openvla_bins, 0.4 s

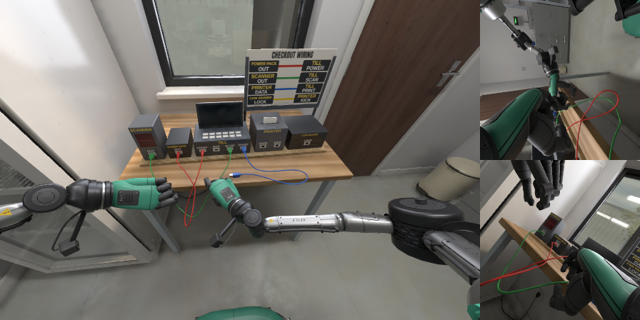R -104 118 577, -43 19 88, -46 -89 -4, 14, tips 17 26 106, 18 68 107, 6 43 74, -10 40 66, -21 39 60. L -215 95 465, 14 -2 99, -98 -14 14, 17, tips 17 -24 106, 17 -70 108, 7 -43 74, -10 -40 66, -21 -39 59. Base. Head -6 34. Camera 1283, 1 -73 -68

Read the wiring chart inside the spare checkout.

164 132 88 128 128 128 39 128 128 128 128 128 128 128 128 128 128 128 128 128 128 128 128 128 128 128 128 128 45 128 128 128 128 128 128 128 128 128 128 128 128 128 128 128 128 128 128 128 128
